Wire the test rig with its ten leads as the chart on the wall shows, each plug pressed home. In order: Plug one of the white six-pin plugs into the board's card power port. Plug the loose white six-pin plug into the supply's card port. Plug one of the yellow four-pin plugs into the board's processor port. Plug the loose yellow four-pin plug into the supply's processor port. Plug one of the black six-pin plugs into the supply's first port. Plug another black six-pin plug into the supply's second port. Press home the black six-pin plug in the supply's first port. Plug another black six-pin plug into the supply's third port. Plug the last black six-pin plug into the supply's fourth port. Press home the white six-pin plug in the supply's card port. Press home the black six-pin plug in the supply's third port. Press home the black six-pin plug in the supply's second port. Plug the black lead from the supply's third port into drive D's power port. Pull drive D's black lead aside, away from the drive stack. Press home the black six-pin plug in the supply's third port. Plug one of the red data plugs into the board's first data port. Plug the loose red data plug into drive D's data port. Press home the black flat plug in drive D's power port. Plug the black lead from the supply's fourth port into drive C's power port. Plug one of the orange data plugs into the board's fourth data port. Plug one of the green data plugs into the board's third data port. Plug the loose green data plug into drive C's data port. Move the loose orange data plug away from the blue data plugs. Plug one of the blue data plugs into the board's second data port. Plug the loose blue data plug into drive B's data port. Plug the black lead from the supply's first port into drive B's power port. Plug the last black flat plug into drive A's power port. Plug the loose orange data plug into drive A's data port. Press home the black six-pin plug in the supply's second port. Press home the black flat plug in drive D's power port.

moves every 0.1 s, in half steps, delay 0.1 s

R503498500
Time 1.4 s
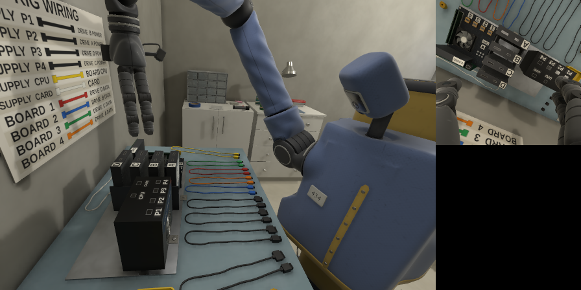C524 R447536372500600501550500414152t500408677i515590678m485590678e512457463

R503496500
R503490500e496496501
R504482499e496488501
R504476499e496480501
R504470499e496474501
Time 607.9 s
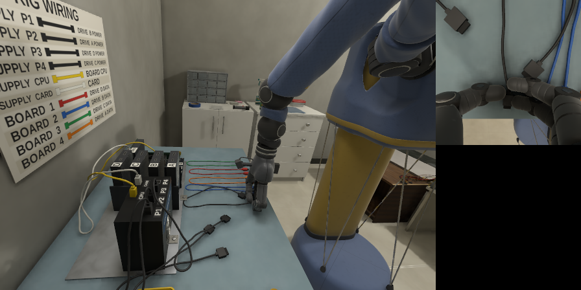C524 R534606381495600495501505600004t500485657i515507658m485516659e579431336

Rt500511494m500489496
Rt500513493i500492496m500487495
hold
hold
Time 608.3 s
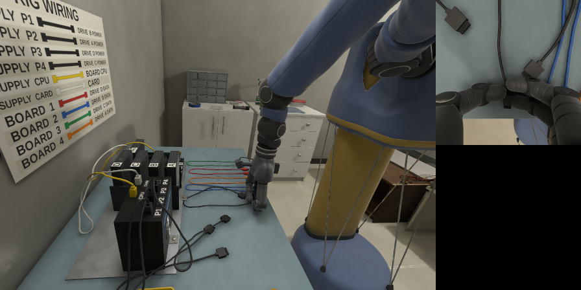C524 R534606381495600495501505600003t500485658i515506658m485516659e579431336

Ri500492495
Rt500510494i500495497m500489496
Rt500501498i500505499m500497498
Rt500493500i500515501m500505500
Rt500491501i500516501m500507501
Rt500491502i500513502m500508502
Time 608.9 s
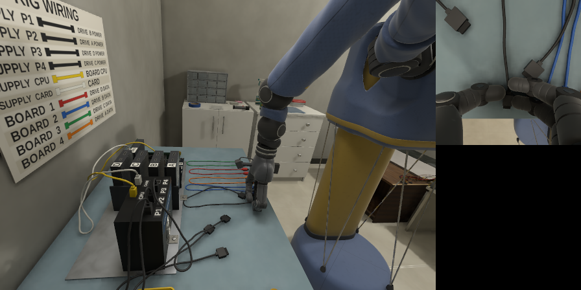C524 R534606381495600495501505600008t500483657i515511658m485516659e579431336

Rt500496501i500506501m500508502
Rm500507502
Rm500506502
Rt500501500m500505503
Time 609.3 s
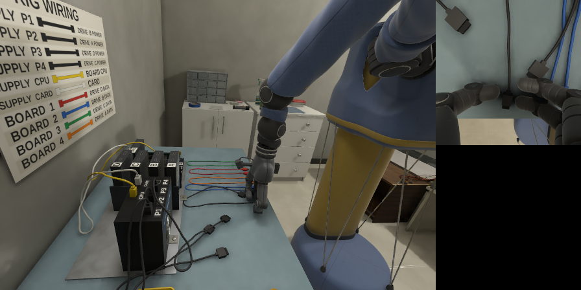C524 R534606381495600495501505600025t500475659i515523660m485522659e579431336

Ri500499500
hold
Rm500504503
R501496501
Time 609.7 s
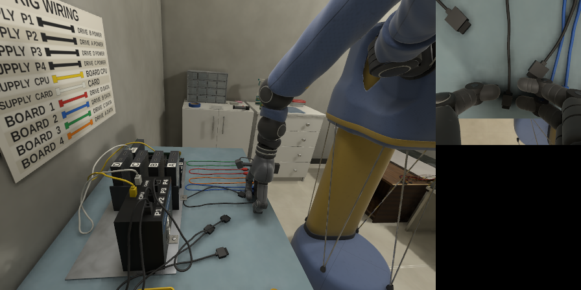C524 R534606381495600495501505600024t500476659i515522660m485523659e579431336

Rm500504504
hold
R501498504i500501500
Rm500503502
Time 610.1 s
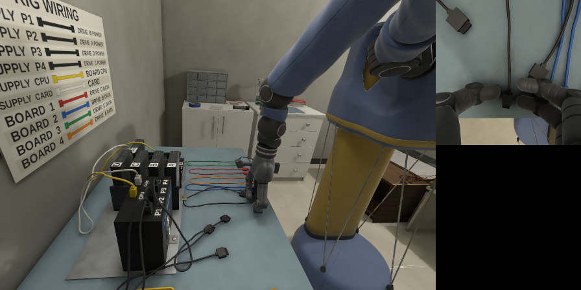C524 R534606381495600495501505600024t500476659i515522660m485523660e580431336

hold
hold
Rm500502502
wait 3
Rm500502501
hold
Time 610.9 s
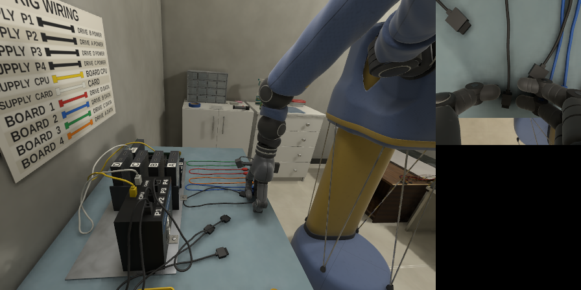C524 R534606381495600495501505600024t500476659i515523660m485523661e579431336

hold
R504500501
R507500502
hold
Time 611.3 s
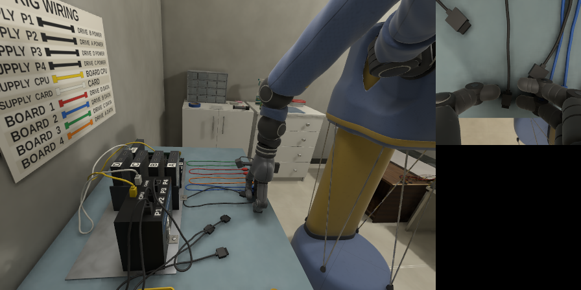C524 R534606381495600495501505600024t500476659i515523660m485523660e580431336

hold
hold
Rt500505500i500495500m500495500
hold
Ri500495500m500495500
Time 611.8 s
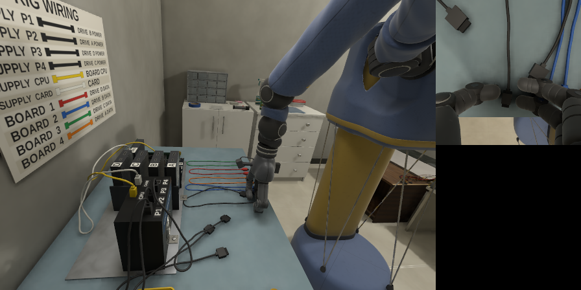C524 R535606381495600495501505600022t500477659i515522660m485522660e580431336

Rt500503500i500495500m500495500
Rt500503500i500495500m500495500
R501498501i500495500m500495500
Rt500499499i500495500m500501500
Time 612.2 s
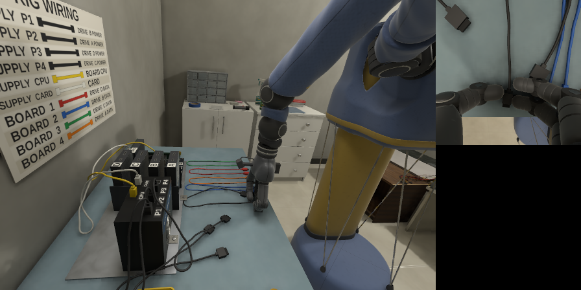C524 R535606381495600495501505600011t500482659i515515660m485516660e580431336

Ri500495500m500501500
Ri500495500
Rt500499500i500495500
Ri500495500
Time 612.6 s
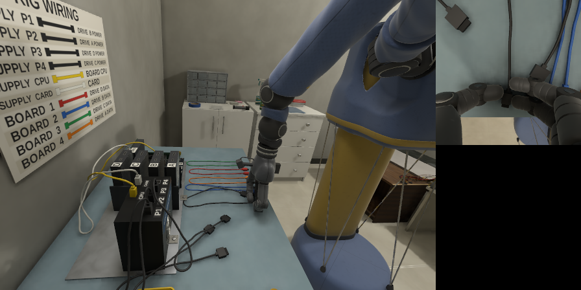C524 R535606381495600495501505600009t500481658i515510660m485515660e580431336

Ri500495500
Rt500503499i500499499m500499500
Rt500509497i500495497m500495498
Rt500514494i500492494m500490496
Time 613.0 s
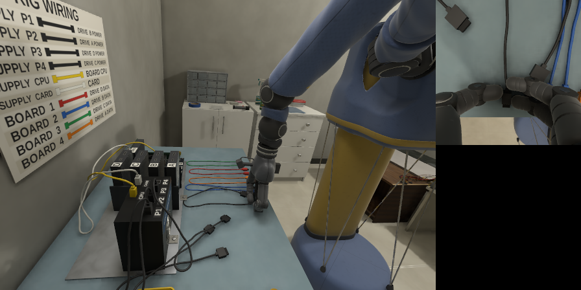C524 R535606381495600495501505600008t500480658i515506661m485515660e580431336

Rt500515492i500489493m500488494
hold
hold
R501492501t500513492i500490494m500487494
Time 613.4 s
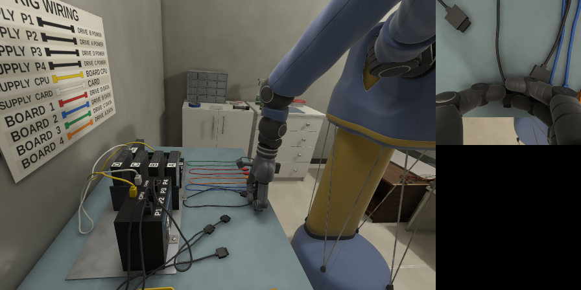C524 R535606381495600495501505600003t500484658i515504659m485515660e580431336

R501486501
R499476501
R496470501
R491464503e504476510
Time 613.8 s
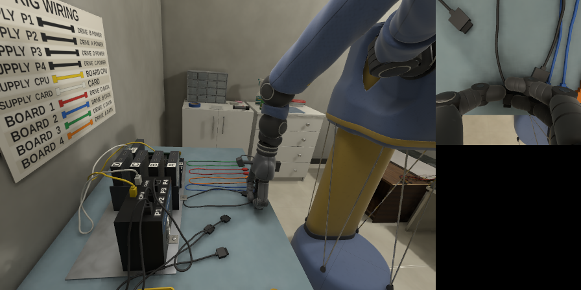C524 R535604381495600495501505600003t500484658i515504659m485515660e581429336

R491462503
R494474503
hold
hold
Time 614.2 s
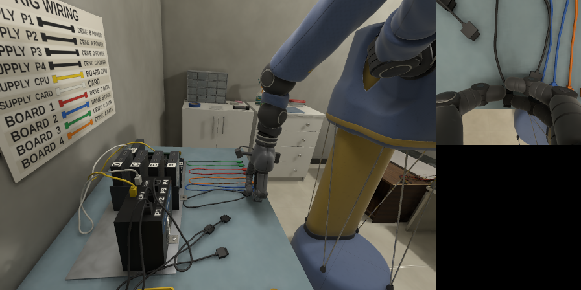C524 R533597381495600495501505600003t500484658i515504659m485515660e583424338

hold
hold
R492472494501498516500
R482448487502498531500
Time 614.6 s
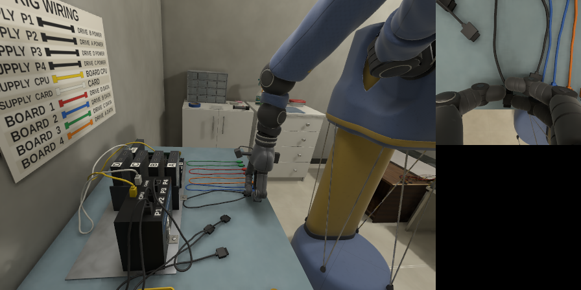C524 R533597381495600495501505600003t500484658i515504659m485515660e583424338

R482436481502496540500
R478438483502496540500e600498453
R472444483502496540500e597512453
R469448483501496541500e600526450
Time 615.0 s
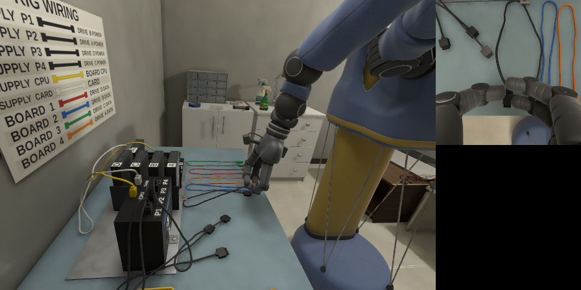C524 R527586377470595496497503600003t500484658i515504659m485515660e603420329

R469452480501496541500e602544448
R468454478501498541500e603560445
R464460477501498541500
R462464475501496541500
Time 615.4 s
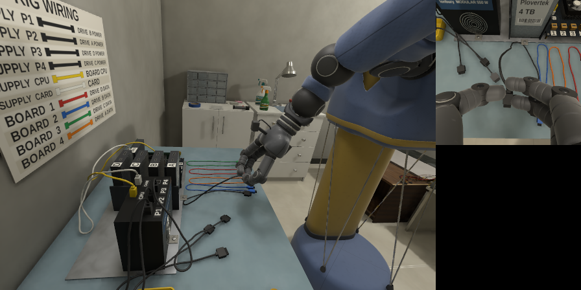C524 R519575373445583496494501600003t500484658i515504659m485515660e624426319

R458470474500496540500
R454472473498496541500
R452476471499496542500e590658457
R451480470499496542500
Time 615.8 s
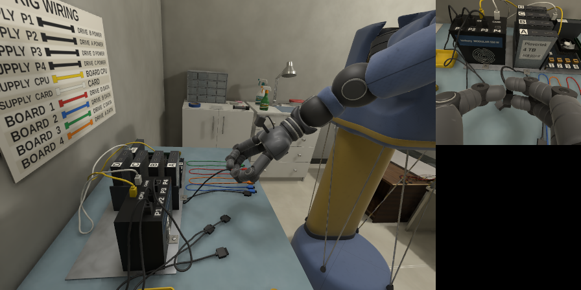C524 R509568367424564494491499600003t500484658i515504659m485515660e643448309

R449480471498496541500
R448482470498496541500
R448482470498496544500e545684501
R447482468498496544500e527676510
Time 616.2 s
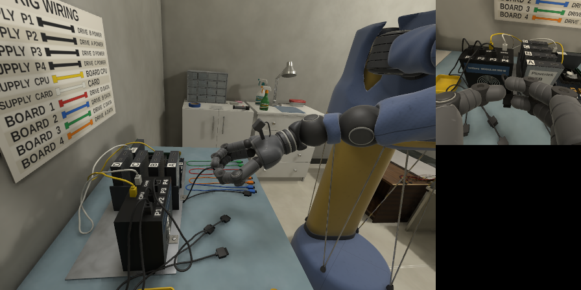C524 R498564360409541491488497599003t500485658i515504659m485515660e657481304

R447482468497496542500e507664518
R445484470497496542500e493652524
R439486475497496540500e469638528
R434488486497496534500e450620529
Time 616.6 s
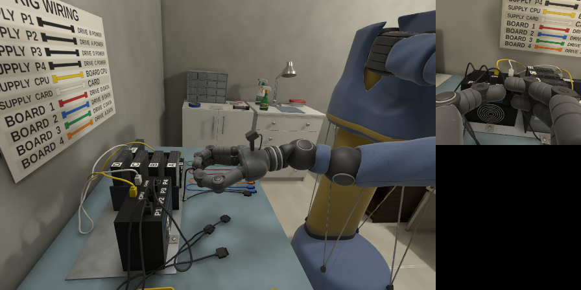C524 R485560352402513488487494599002t500485658i515504659m485515660e659512306

R435494502498496524500e439588523
R440502513498498513500t500513493i500495498m500485494e435558519
R447504521e439538515
R453504521e446530513
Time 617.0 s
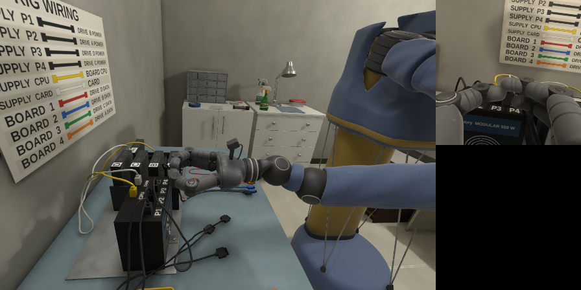C524 R471560351401497486486494599000t500486658i515498656m485516660e648529311

R472500514500498503500t500514492i500495497m500484493e463518508
R490498507e482510504
Re494506503
hold
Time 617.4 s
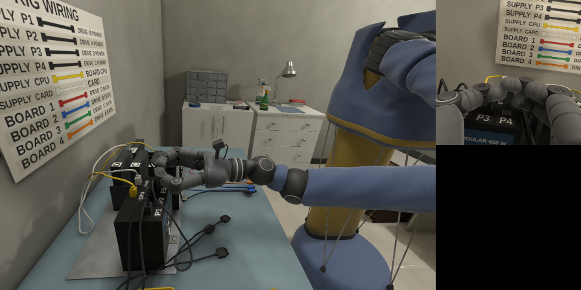C524 R465561354401495485486494599000t500486659i515498657m485516661e641533312

R501496501501500501500
R503502503507500507500
R504506501513498516500
R507508502515496521500
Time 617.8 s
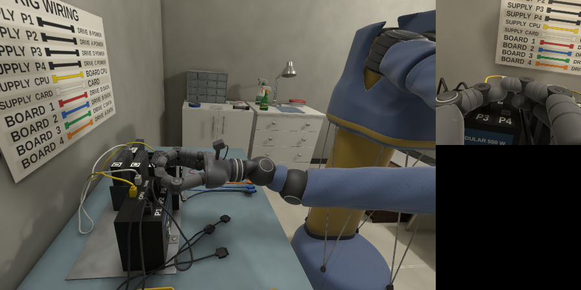C524 R465561354401494485486491599000t500486659i515498657m485516661e641535313

R507508502515498521500
R506504500508498514500
R503500500503498506500
hold
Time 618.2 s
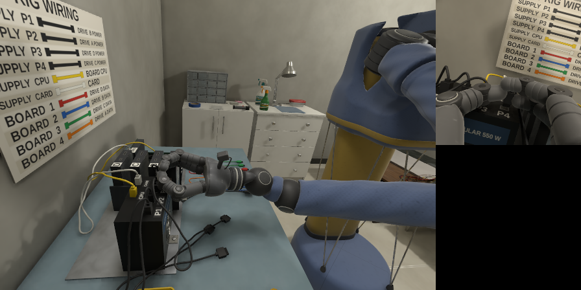C524 R466563354403483482486480597000t500487659i515498657m485516661e643548319

R501498501
hold
R500500500501504501500t500514491i500494496m500483492
R500502497503506503500
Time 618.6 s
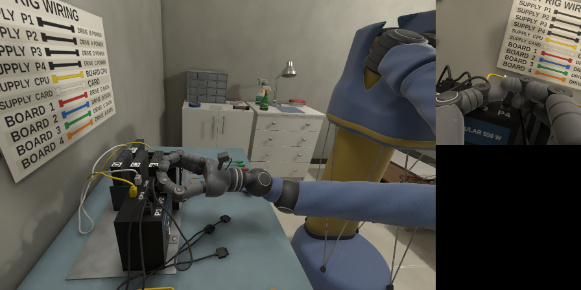C524 R466563353403482482486479597000t500487659i515498657m485516661e643549320

R500504497
R500504500
R500504503
R499504504
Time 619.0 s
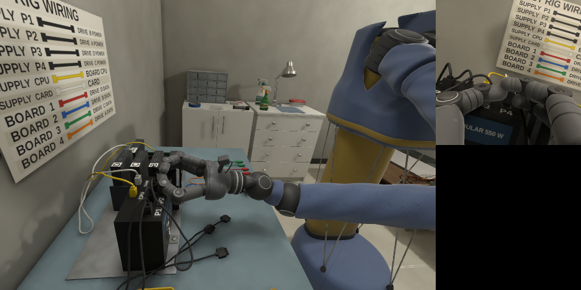C524 R466564353403482484488478597000t500487658i515498657m485516662e643549319

R500504503
R499504501
R499504501
hold
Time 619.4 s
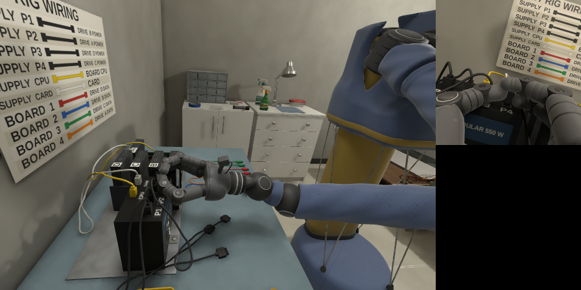C524 R466564353403482484488478597000t500487658i515498657m485517662e643549320

hold
R500506503
R499506504
hold
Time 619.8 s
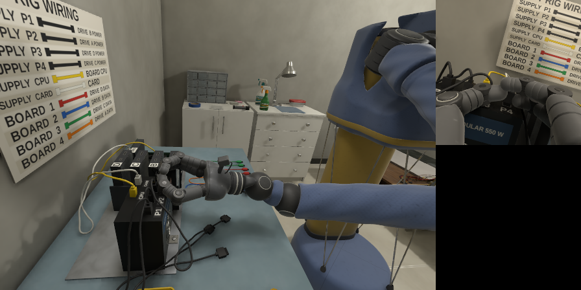C524 R466564353403482484488478597000t500487658i515498657m485517662e643549320

R499506501
R500508503
R499508504e493504501
hold
R499508501
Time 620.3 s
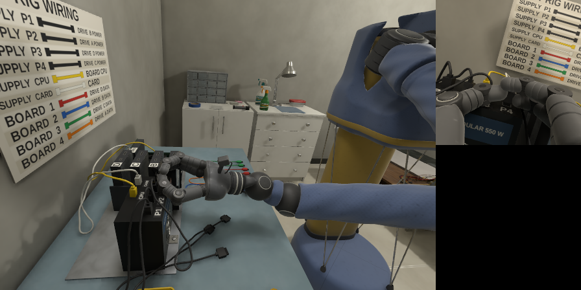C524 R466565353403482484488478597000t500487658i515498657m485517662e643549319

hold
R500508503
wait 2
R499508504501502501500
R499506504501506501500
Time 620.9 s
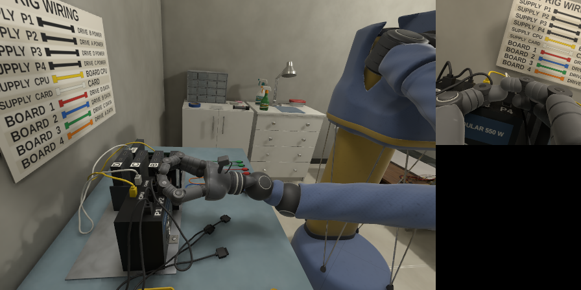C524 R466565353403482484488478597000t500487658i515498657m485517662e643548319

R499506504500506503500
R499506504500506503500
R497508506500502503500
R499508504500498503500
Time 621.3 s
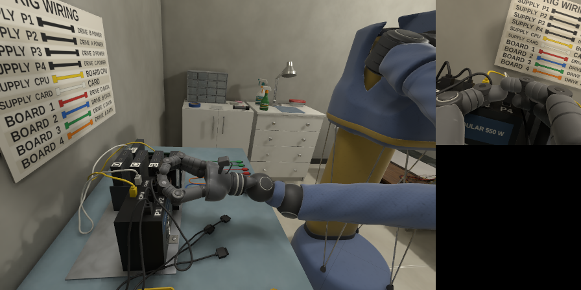C524 R466565353402483487491478597000t500487658i515498657m485517662e643547318

hold
hold
R499508504
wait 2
R499506504
R499502504
R499500504
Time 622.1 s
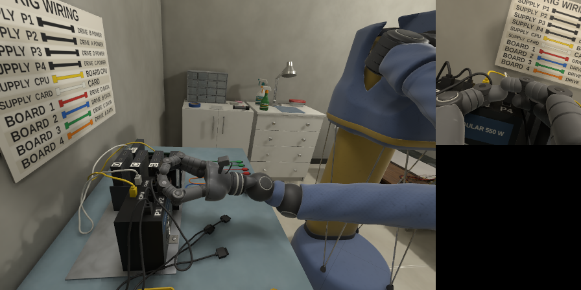C524 R466565353403483486490479597000t500487658i515498657m485517662e643547318

R499498504
hold
R499498504
hold
hold
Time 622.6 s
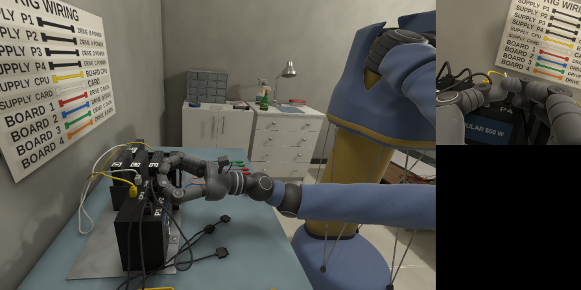C524 R466564353403482486490478597000t500487658i515498657m485517662e643547318

R499498504501504501500
R499498504500506500500
R499498504500506500500
R499498504501506499500
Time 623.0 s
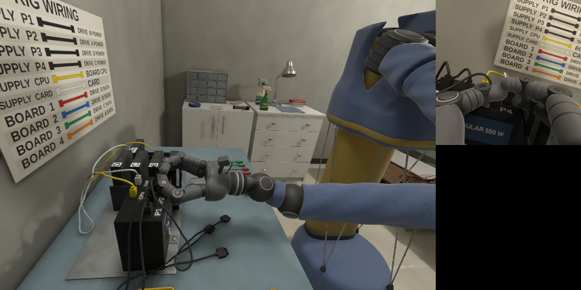C524 R466564353402483488492478597000t500487658i515498657m485517662e644546318

hold
hold
hold
hold
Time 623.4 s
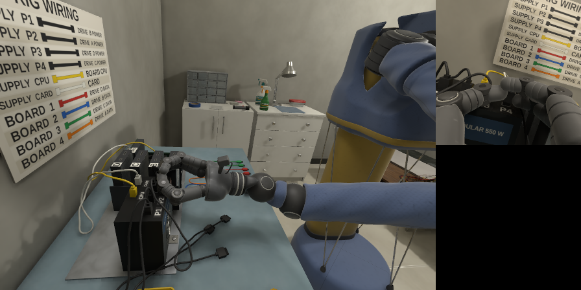C524 R466564353402484490493478597000t500487658i515498657m485517662e644544317

R497498506
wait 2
R499500504
R499502504
R498504507
R497506506
hold
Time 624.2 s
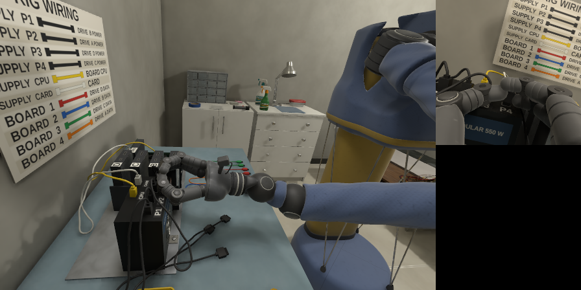C524 R466564353402484490493478597000t500487658i515498657m485517662e644544317

R499508504
R499510504
hold
hold
R499508504500500500500e493502501
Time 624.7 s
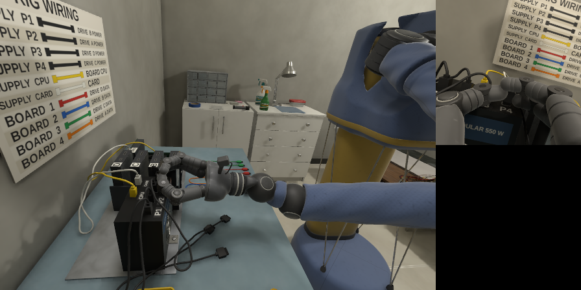C524 R466565353402484490493479597000t500487658i515498657m485517663e644544317

R499506504500500497500
R497506506
R497506506500500497500
R497504506499500496500
